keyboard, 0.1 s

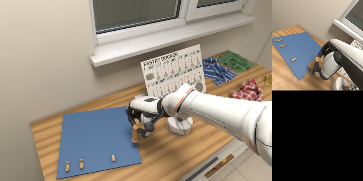R 27 587 448, -12 99 -2, -59 -5 81, 8, tips 25 44 154, 26 85 156, 9 63 90, -14 59 80, -31 59 72. Base. Camera 725, 3 65 76, 100 -4 0

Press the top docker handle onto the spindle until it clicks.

> d12 r18 w6 e1 x8
